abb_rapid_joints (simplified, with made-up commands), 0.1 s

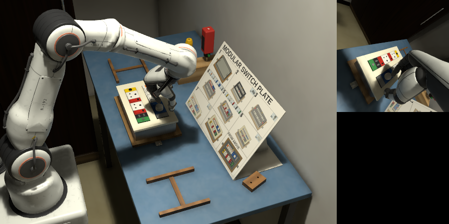R joints -15 20 106 24 68 -150, 536 252 127, 22 4 -97, -44 90 -6, 26, tips 22 33 177, 22 100 178, 9 61 105, -14 57 93, -30 55 84. Torso joints 496. Base. Camera 189 -878 1155, 23 70 -67, 95 -31 -1
MoveAbsJ [-14.6,20.0,106.2,24.3,68.2,-149.7], v10, fine, tool0;
g_MoveTo 26.3;
Set_thumb [21.7,33.3,176.7];
Set_index [21.7,100.3,177.8];
Set_middle [9.2,61.5,104.9];
Set_ring [-13.7,57.3,93.3];
Set_little [-30.3,55.0,84.4];
Set_torso [496.0];
Set_base [0.0,0.0,0.0];

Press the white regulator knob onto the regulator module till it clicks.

MoveAbsJ [-14.6,20.5,106.0,23.9,67.6,-149.0], v60, fine, tool0;
g_MoveTo 25.5;
Set_thumb [21.6,33.6,176.6];
Set_index [21.8,100.1,177.8];
Set_middle [9.0,61.4,105.2];
Set_ring [-13.8,57.2,93.4];
Set_little [-29.9,55.0,84.3];
Set_base [0.1,0.0,0.0];
